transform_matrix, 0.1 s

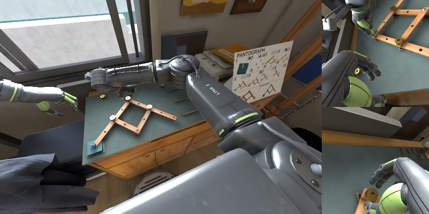R 556 -7 60, 1 0 -100, 70 -71 1, 33, tips 15 22 125, 24 70 125, 6 71 126, -10 41 62, -22 40 55. L 488 244 133, 0 0 -100, -34 94 -1, 36, tips 14 -22 124, 23 -73 126, 6 -72 125, -10 -40 66, -21 -39 60. Base. Head -21 51. Camera 94 -25 496, 58 -23 -78, -36 -93 0
right matrix: 0.710 0.704 0.010 0.556 0.704 -0.710 -0.002 -0.007 0.006 0.009 -1.000 0.060; gripper: 0.033; thumb: 0.015 0.022 0.125; index: 0.024 0.070 0.125; middle: 0.006 0.071 0.126; ring: -0.010 0.041 0.062; little: -0.022 0.040 0.055
left matrix: -0.940 -0.343 0.002 0.488 -0.343 0.939 -0.005 0.244 0.000 -0.005 -1.000 0.133; gripper: 0.036; thumb: 0.014 -0.022 0.124; index: 0.023 -0.073 0.126; middle: 0.006 -0.072 0.125; ring: -0.010 -0.040 0.066; little: -0.021 -0.039 0.060
base: 0.000 0.000 0.000
head: -0.372 0.890

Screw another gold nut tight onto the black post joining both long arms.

right matrix: 0.336 0.942 0.008 0.555 0.942 -0.336 0.000 -0.005 0.003 0.008 -1.000 0.060; thumb: 0.015 0.023 0.125; ring: -0.010 0.041 0.064; little: -0.021 0.038 0.057
left matrix: -0.939 -0.343 0.002 0.488 -0.343 0.939 -0.004 0.244 0.000 -0.004 -1.000 0.133; thumb: 0.015 -0.022 0.124
head: -0.370 0.891
